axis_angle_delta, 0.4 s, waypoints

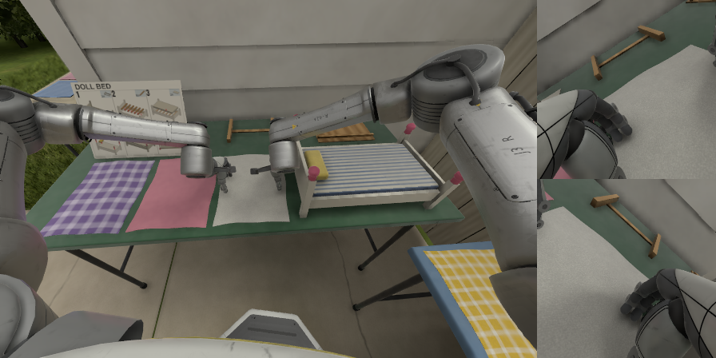R 620 27 22, 1 -7 -100, 99 17 0, 62, tips 12 12 134, 25 89 136, 7 89 136, -11 90 131. L 590 216 22, 2 -10 -99, -99 -16 0, 62, tips 12 -12 134, 25 -89 136, 6 -90 135, -11 -91 131. Base. Head 6 48. Camera 135 10 568, 66 7 -75, 11 -99 0

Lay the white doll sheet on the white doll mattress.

right position: -0.1 0.0 -0.7; rotation: 0.06 -1.00 0.01 0.9; gripper: 6.2; thumb: 0.0 0.0 0.0; index: 0.0 -0.1 0.0; middle: 0.0 0.0 0.0; ring: 0.0 0.0 0.0
left position: 0.0 0.1 -0.5; rotation: -0.01 -1.00 -0.02 0.7; gripper: 6.2; thumb: 0.0 0.0 0.0; index: 0.0 0.1 0.0; middle: 0.0 0.0 0.0; ring: 0.0 0.0 0.0
base: 0.0 0.0 0.0
